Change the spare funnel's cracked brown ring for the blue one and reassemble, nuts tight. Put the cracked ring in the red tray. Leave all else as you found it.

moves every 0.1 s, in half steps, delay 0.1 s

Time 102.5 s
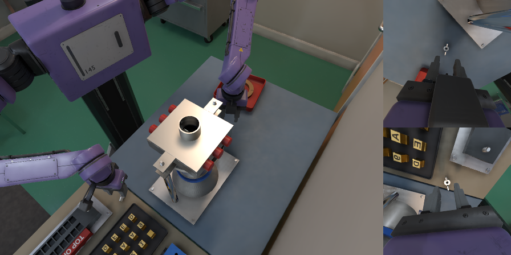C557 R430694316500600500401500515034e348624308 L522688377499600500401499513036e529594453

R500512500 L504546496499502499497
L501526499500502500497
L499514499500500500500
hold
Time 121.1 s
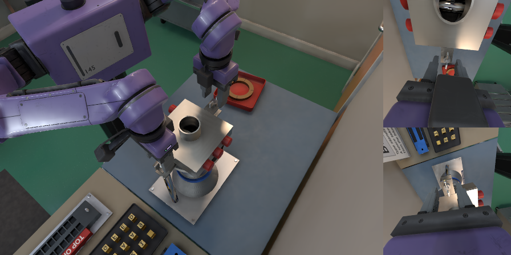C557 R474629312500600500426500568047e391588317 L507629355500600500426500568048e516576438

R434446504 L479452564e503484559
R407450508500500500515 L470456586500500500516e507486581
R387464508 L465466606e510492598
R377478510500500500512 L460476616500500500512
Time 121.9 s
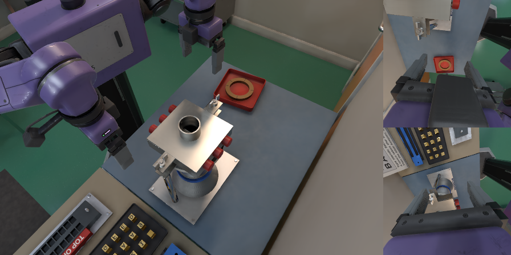C557 R448618313501600500426501568094e366583314 L498619380500600499426501568094e517573462

R453500501 L484496544
hold
hold
hold
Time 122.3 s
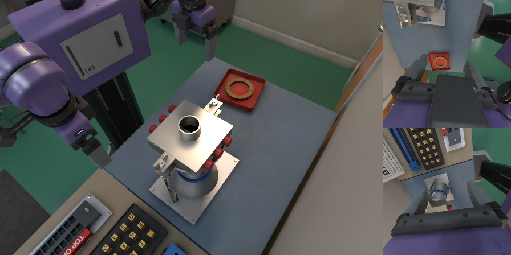C557 R438618314501600500426500568094e357584314 L495618389500600500426500568094e516574470

hold
hold
L499500501
hold
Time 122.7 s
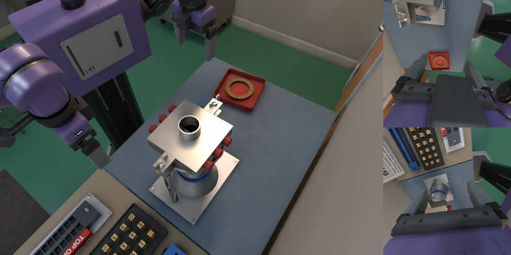C557 R438618314500600500426500568094e357584314 L495618389500600500426500568094e516573470

hold
hold
hold
hold
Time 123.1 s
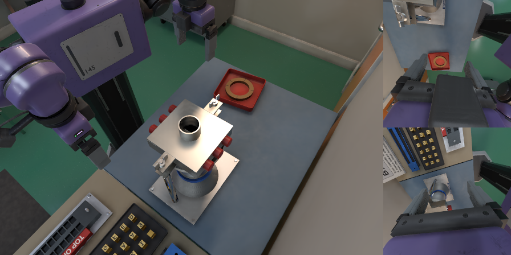C557 R438618314500600500426500568094e357584314 L495618389500600500426500568094e516573470

hold
hold
hold
hold
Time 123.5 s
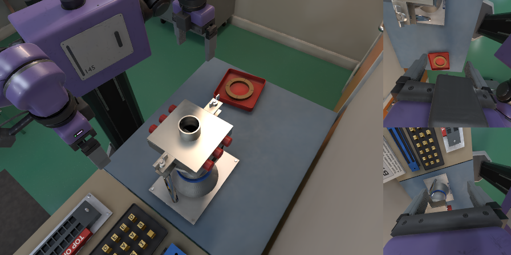C557 R438618314500600500426500568094e357584314 L495618389500600500426500568094e516573470

done
